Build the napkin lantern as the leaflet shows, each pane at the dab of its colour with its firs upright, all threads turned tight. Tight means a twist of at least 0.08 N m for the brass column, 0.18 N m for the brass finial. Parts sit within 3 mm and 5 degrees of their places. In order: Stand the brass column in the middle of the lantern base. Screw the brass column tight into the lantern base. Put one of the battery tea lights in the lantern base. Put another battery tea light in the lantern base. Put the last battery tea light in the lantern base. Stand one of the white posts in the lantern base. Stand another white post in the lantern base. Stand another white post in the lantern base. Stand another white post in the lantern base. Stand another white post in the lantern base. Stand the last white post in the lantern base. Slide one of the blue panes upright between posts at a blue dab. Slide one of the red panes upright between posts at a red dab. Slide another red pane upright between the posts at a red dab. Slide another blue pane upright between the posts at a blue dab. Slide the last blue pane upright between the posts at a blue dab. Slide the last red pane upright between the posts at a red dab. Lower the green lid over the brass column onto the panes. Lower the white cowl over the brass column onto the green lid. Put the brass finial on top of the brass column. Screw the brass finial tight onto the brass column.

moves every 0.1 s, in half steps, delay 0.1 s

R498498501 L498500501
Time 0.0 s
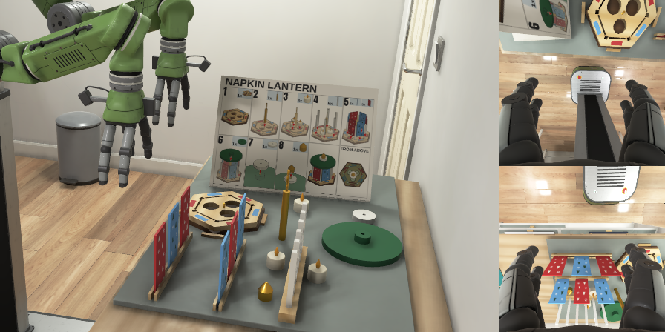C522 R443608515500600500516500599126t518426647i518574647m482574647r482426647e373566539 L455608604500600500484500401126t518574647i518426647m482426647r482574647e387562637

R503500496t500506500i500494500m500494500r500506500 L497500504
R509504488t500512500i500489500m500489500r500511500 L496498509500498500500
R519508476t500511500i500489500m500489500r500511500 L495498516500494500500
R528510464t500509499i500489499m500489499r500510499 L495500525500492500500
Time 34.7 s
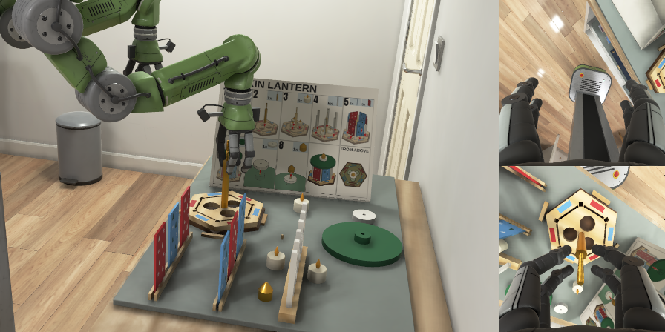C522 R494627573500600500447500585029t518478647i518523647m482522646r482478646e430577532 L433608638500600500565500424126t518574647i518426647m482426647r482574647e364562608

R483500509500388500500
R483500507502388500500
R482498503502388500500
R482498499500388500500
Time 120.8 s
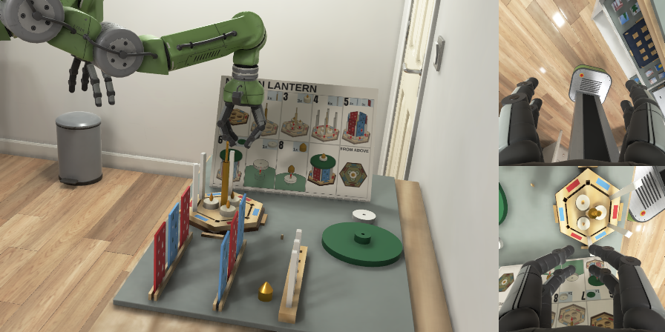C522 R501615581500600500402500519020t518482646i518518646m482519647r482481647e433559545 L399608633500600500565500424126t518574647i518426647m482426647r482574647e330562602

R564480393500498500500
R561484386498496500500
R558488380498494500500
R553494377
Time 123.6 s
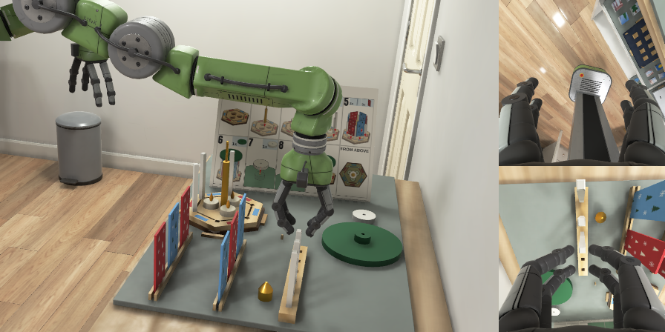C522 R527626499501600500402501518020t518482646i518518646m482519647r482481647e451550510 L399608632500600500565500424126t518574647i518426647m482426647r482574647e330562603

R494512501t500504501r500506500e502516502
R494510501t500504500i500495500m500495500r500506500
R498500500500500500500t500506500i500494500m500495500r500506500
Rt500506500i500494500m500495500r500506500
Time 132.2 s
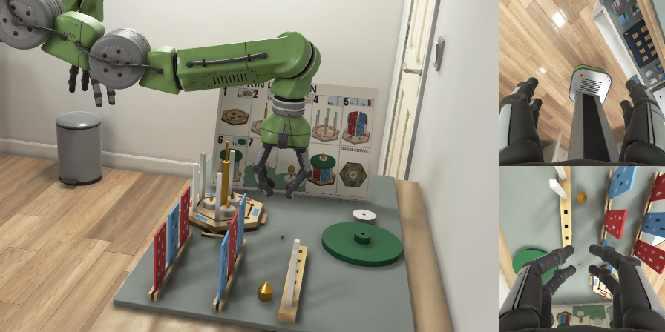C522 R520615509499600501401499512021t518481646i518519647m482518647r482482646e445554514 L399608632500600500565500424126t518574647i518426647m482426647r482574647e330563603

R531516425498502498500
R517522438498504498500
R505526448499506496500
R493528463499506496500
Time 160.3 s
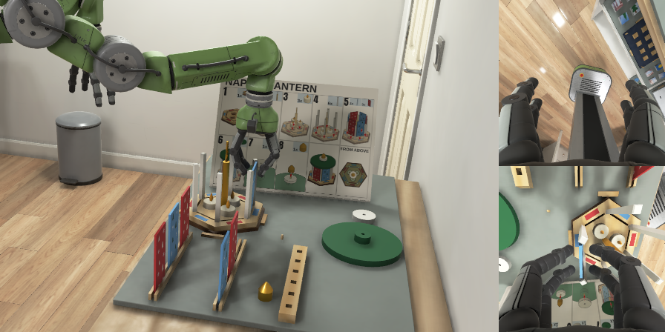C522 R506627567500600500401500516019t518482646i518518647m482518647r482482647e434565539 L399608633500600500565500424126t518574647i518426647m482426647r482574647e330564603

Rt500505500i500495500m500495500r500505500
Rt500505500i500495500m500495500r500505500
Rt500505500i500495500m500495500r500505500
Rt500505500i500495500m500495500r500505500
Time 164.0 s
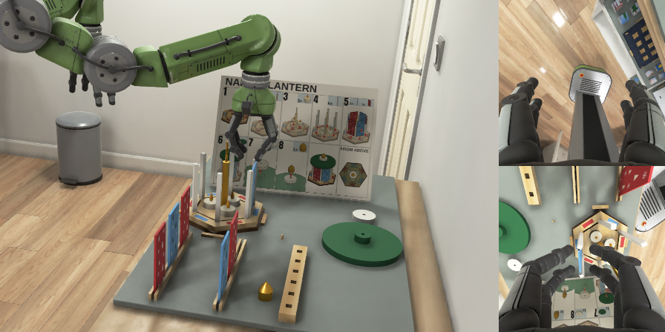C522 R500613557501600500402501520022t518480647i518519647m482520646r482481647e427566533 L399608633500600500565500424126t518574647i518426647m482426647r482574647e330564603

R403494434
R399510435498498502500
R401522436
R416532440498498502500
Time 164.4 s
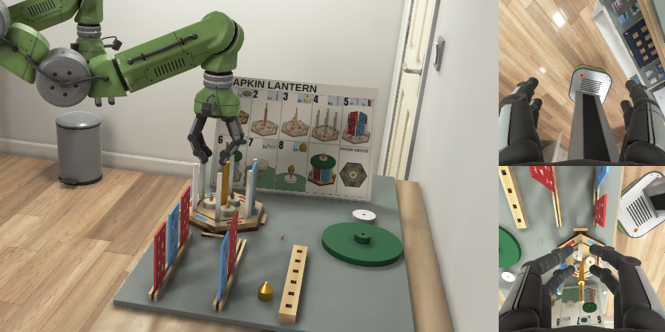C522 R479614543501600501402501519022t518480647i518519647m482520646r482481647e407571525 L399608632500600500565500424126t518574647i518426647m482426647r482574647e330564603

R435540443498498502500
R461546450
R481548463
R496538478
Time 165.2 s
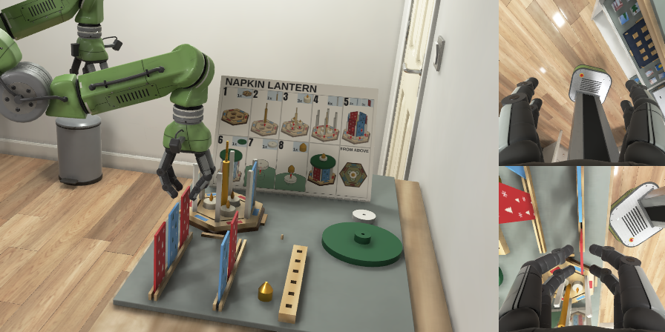C522 R470627532500600500402500518022t518480647i518519647m482520646r482481647e395577521 L399608633500600500565500424126t518574647i518426647m482426647r482574647e331564603

hold
R499506496t500505500i500495500m500495500r500505500
R499512496
R498508498t500505500i500494500r500505500
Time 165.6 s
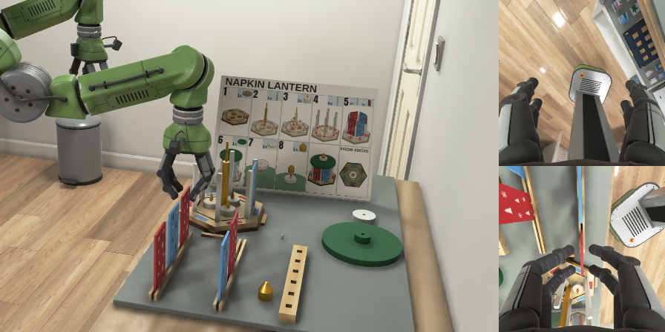C522 R470628532500600500402500518016t518484647i518516647m482516647r482484647e395577521 L399608633500600500565500424126t518574647i518426647m482426647r482574647e331564603

R498502498t500505500i500494500m500495500r500505500
Rt500505500i500494500m500495500r500505500
Rt500505500i500494500m500495500r500505500
Rt500505500i500494500m500495500r500505500
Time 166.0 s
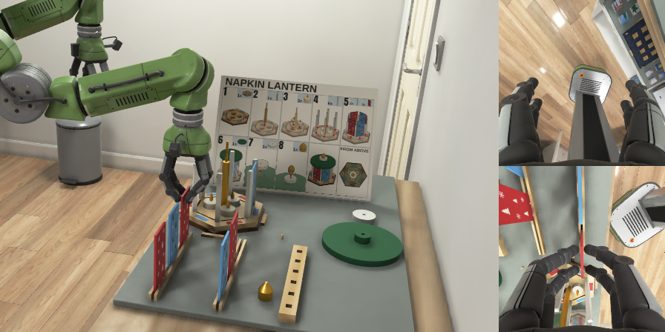C522 R470628531500600500402500518003t518490647i518510647m482511647r482489647e395577521 L399608633500600500565500424126t518574647i518426647m482426647r482574647e331564603

Rt500505500i500494500m500495500r500505500
Rt500500499i500499499m500495500r500506500
Rt500503498i500494497m500496498r500504498
Rt500509496i500486493m500489494r500511494
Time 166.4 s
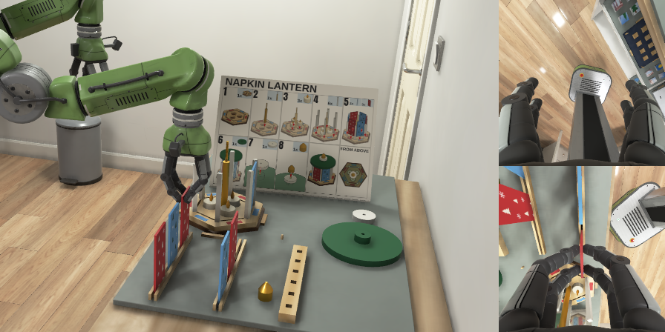C522 R470628531500600500402500518002t518491647i518509648m482509647r482492648e395577521 L399608633500600500565500424126t518574647i518426647m482426647r482574647e331564603

Rt500514494i500480490m500483491r500518490
Rt500515493i500479489m500481490r500520489
R498496500i500479489r500519490
R498482498
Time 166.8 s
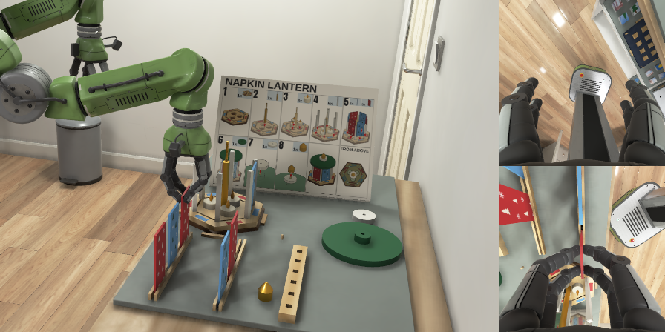C522 R470628531500600500402500518000t518493646i518507647m482508646r482493646e395577521 L399608633500600500565500424126t518574647i518426647m482426647r482574647e331564603

R498468498
R497458507
R493454519500502500500
R489460541500504500500
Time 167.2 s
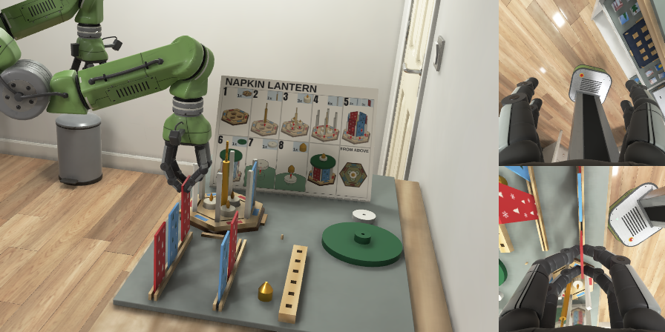C522 R470620533500600500402500519000t518493646i518507647m482508646r482493646e395575521 L399608632500600500565500424126t518574647i518426647m482426647r482574647e331564603

R484472560
R481484576500504502500
R483492588
R486498592
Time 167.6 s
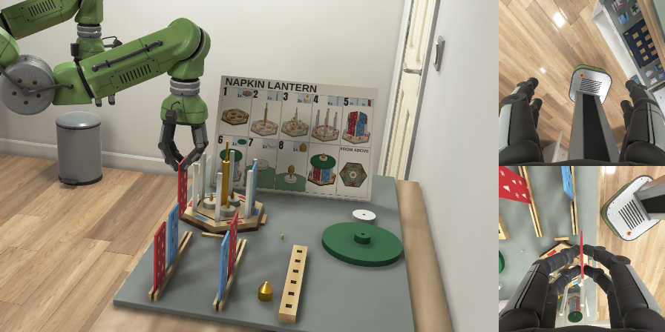C522 R467616549500600499402500522000t518493646i518507647m482508646r482493646e397574524 L399608632500600500565500424126t518574647i518426647m482426647r482574647e331564603

R490502591
R496506582
R505508574
R512510559502498500500
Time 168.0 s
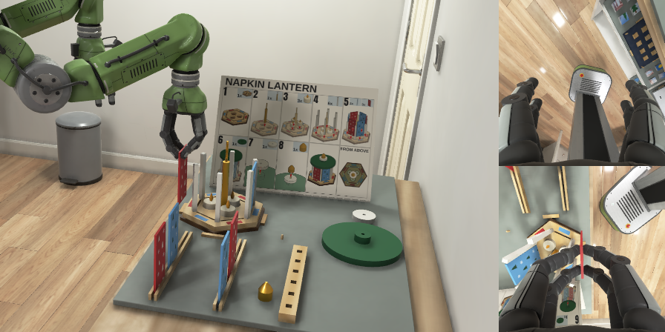C522 R466618567500600499402500522000t518493646i518507647m482508646r482493646e402574530 L399608633500600500565500424126t518574647i518426647m482426647r482574647e331564603

R518508544502496500500
R518506521502496500500
R513504506502496498500
R506504499
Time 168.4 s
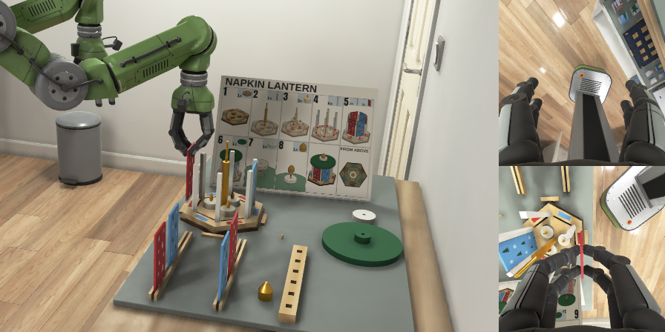C522 R470620573500600500402500519000t518493646i518507647m482508646r482493646e407574533 L399608633500600500565500424126t518574647i518426647m482426647r482574647e330564603

R500506498
R498506498
R498504498
R500504500
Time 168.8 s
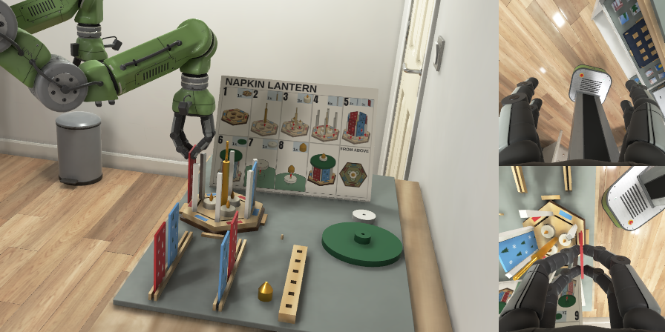C522 R470621573500600500402500518000t518493646i518507647m482508646r482493646e407575533 L399608633500600500565500424126t518574647i518426647m482426647r482574647e330564603

hold
R498500498
R498500498
hold
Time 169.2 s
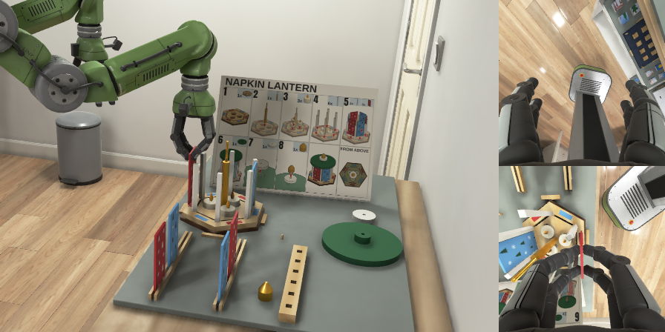C522 R470622573500600500402500519000t518493646i518507647m482508646r482493646e407575533 L399608633500600500565500424126t518574647i518426647m482426647r482574647e330564603

hold
hold
R502500500
R506500497
R508500497498498500500
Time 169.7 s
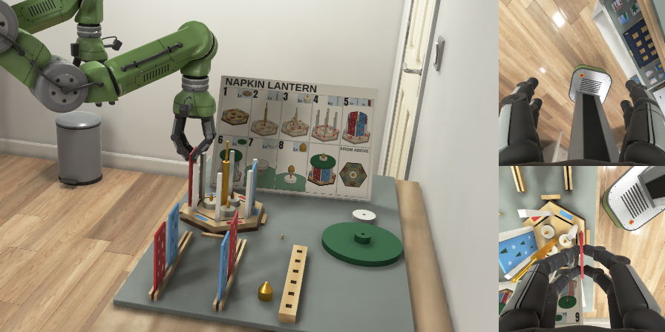C522 R471622573500600500402500519000t518493646i518507647m482508646r482493646e407575533 L399608633500600500565500424126t518574647i518426647m482426647r482574647e330564603

R509500496
R509502496498500500500
R509502496
R509500496498500500500
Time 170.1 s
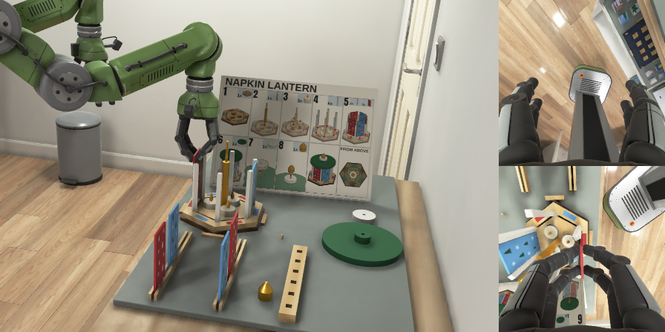C522 R473622573500600499402500518000t518493646i518507647m482508646r482493646e409575534 L399608633500600500565500424126t518574647i518426647m482426647r482574647e330564603

R506504497
R502508498
R498508500
R496508501
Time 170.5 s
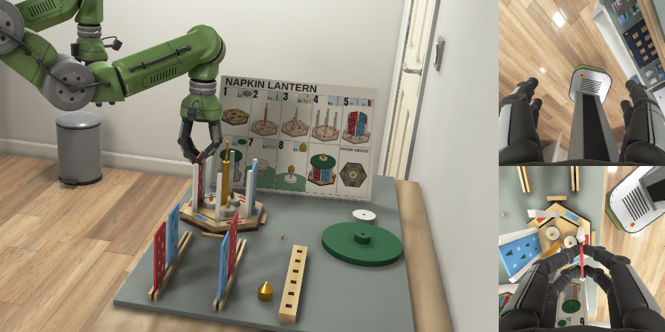C522 R475624572500600498402500518000t518493646i518507647m482507646r482493646e410575534 L399608633500600500565500424126t518574647i518426647m482426647r482574647e330564603

R496512499
R498498498
R497498496
hold
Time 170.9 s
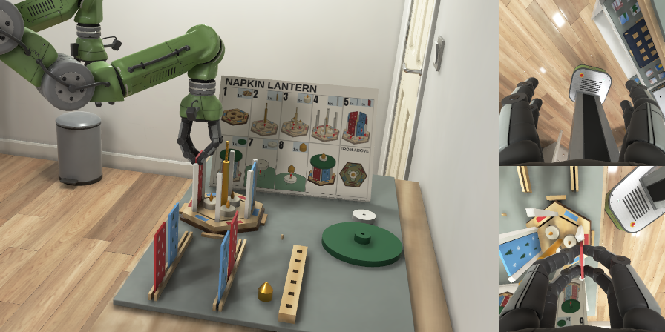C522 R474624573500600498402500518000t518493646i518507647m482507646r482493646e410575534 L399608633500600500565500424126t518574647i518426647m482426647r482574647e331564603

hold
hold
hold
hold
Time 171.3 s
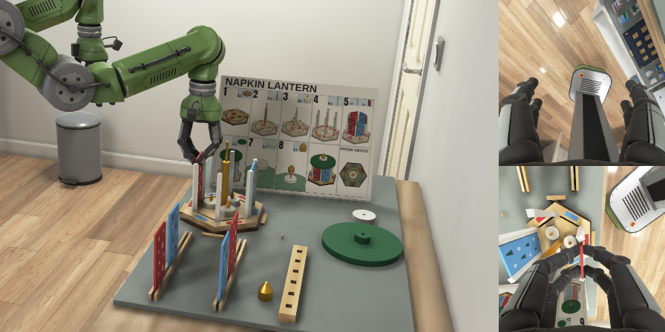C522 R474624572500600498402500518000t518493646i518507647m482507646r482493646e410575534 L399608633500600500565500424126t518574647i518426647m482426647r482574647e330564603

R496492499
R496488499
R490492500
R484496501
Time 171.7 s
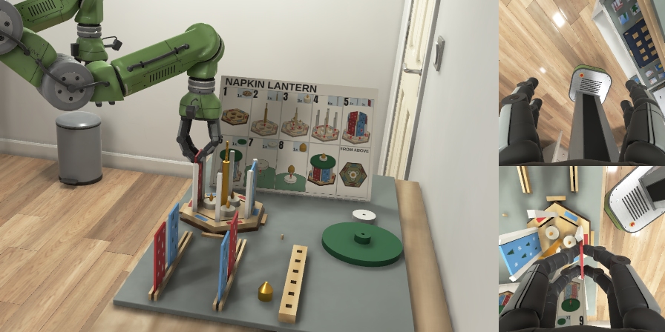C522 R474622572500600498402500518000t518493646i518507647m482507646r482493646e409574534 L399608633500600500565500424126t518574647i518426647m482426647r482574647e330564603

R478498502
R478496504
R484496503
hold
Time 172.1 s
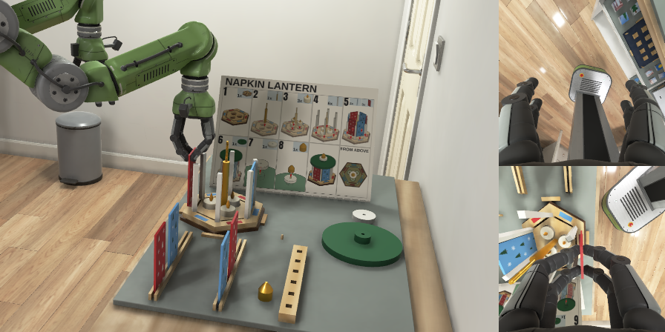C522 R470622573500600498402500518000t518493646i518507647m482507646r482493646e407575533 L399608633500600500565500424126t518574647i518426647m482426647r482574647e330564603

hold
hold
hold
hold
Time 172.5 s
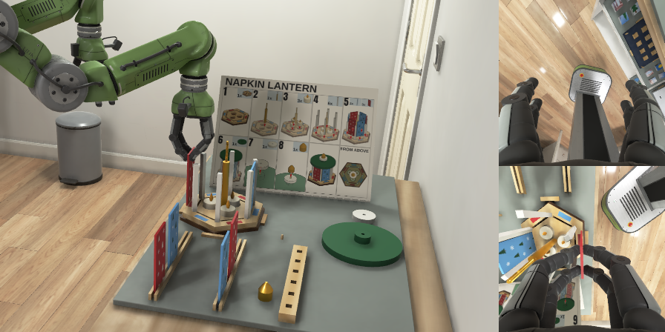C522 R470622573500600498402500518000t518493646i518507647m482507646r482493646e407575533 L399608633500600500565500424126t518574647i518426647m482426647r482574647e330564603

hold
R500500498
R506500499
R510500498
R509500496
R509500496
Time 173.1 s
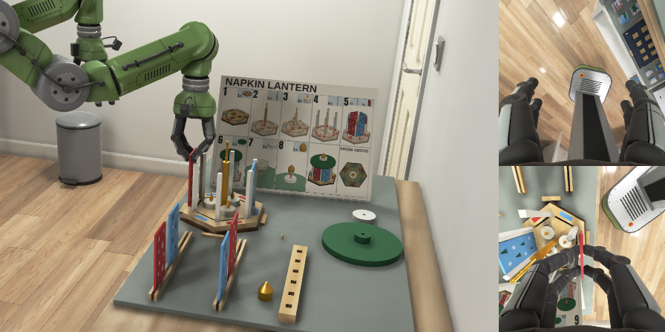C522 R471622573500600498402500518000t518493646i518507647m482507646r482493646e408575534 L399608633500600500565500424126t518574647i518426647m482426647r482574647e330564603

R510498498
R508498499
R508500497502500500500
R508502497
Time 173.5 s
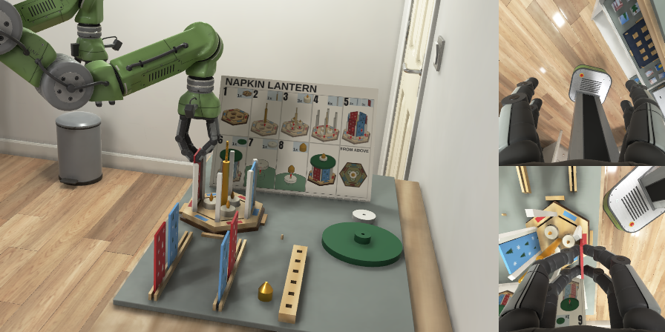C522 R473622573499600498402500518000t518493646i518507647m482507646r482493646e409574534 L399608633500600500565500424126t518574647i518426647m482426647r482574647e330564603

R504506497
R500508500
R498510500
R498510500
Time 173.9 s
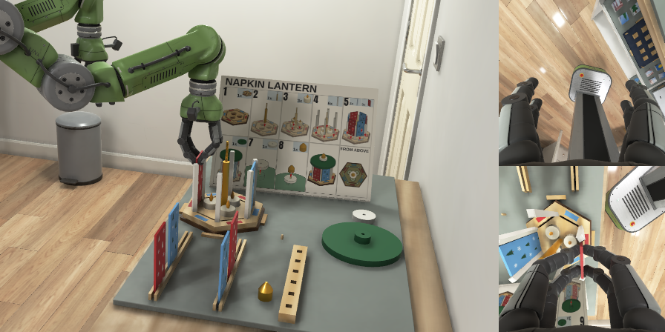C522 R475624572499600499402500518000t518493646i518507647m482507646r482493646e410575534 L399608633500600500565500424126t518574647i518426647m482426647r482574647e330564603

R496508499
R496506499
R496506499
R498504498
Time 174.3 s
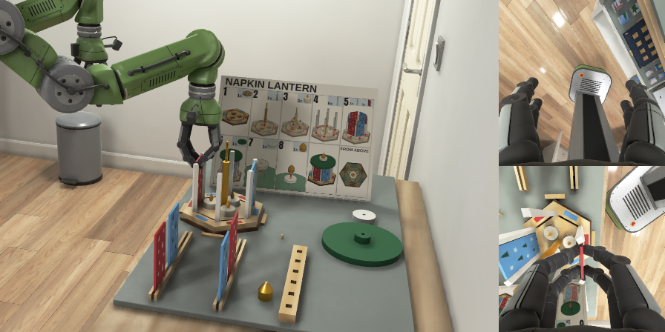C522 R474626573499600499402500518000t518493646i518507647m482507646r482493646e409576534 L399608633500600500565500424126t518574647i518426647m482426647r482574647e330564603

hold
hold
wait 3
R500500500
hold
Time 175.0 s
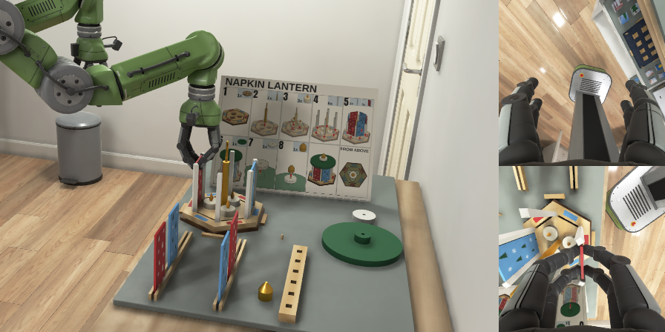C522 R474627573500600499402500518000t518493646i518507647m482507646r482493646e409576534 L399608633500600500565500424126t518574647i518426647m482426647r482574647e330564603

hold
R498500498
hold
Rt500495499i500503500m500503500r500497500
hold
Ri500503500m500503500r500497500
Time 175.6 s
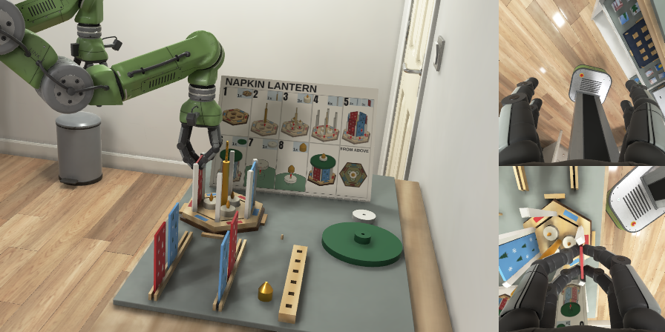C522 R474627573500600499402500518003t518490645i518509647m482509646r482491646e409576534 L399608633500600500565500424126t518574647i518426647m482426647r482574647e330564603

Rt500495499i500504500m500504500r500496500
Rt500492500
Rt500493501i500504499m500504499r500496499
Rt500496502i500504500m500505500r500496500
